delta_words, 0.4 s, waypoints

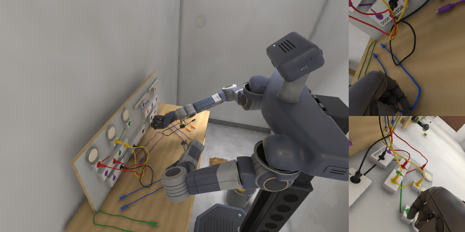R -116 663 842, -98 4 17, -17 0 -99, 12, tips 18 28 107, 18 66 108, 6 43 74, -10 40 66, -21 39 60. L 15 872 597, 4 99 -13, 96 0 29, 0, tips 17 -39 108, 19 -52 109, 6 -43 74, -10 -40 66, -22 -39 59. Base. Camera 878, 1 59 80, 100 -2 0

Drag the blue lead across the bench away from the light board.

R right 0 close 1t500500500i500499500m500501500r500500501l501500500 L right 29 up 26 away 23 cw 20t502489493i503511493m500500497r500500497l501500498 B500500500
